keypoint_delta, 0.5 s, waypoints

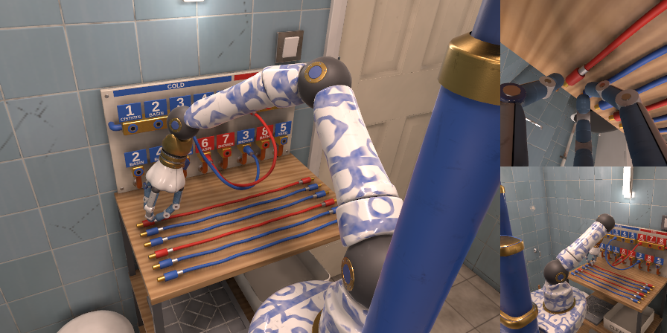R -207 632 748, -31 94 -14, 62 9 -78, 22, tips 0 -36 147, 10 5 147, -9 5 147. Base. Camera 675, 2 54 84, 100 -4 0

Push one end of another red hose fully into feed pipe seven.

R500532502508500491490498513t500509500i495498500m505497499 B500500500
